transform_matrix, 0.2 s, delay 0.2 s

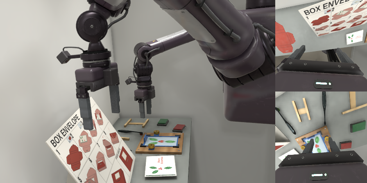R 537 -294 123, 2 0 -100, -7 -100 0, 50. L 384 268 311, -1 0 -100, 0 -100 0, 110. Base. Camera 24 788 511, 44 -87 -23, -90 -43 -8
right matrix: 0.997 -0.074 0.024 0.537 -0.074 -0.997 -0.004 -0.294 0.024 0.002 -1.000 0.123; gripper: 0.050
left matrix: 1.000 0.004 -0.006 0.384 0.004 -1.000 -0.001 0.268 -0.006 0.001 -1.000 0.311; gripper: 0.110
base: 0.000 0.000 0.000

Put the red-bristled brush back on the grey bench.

done
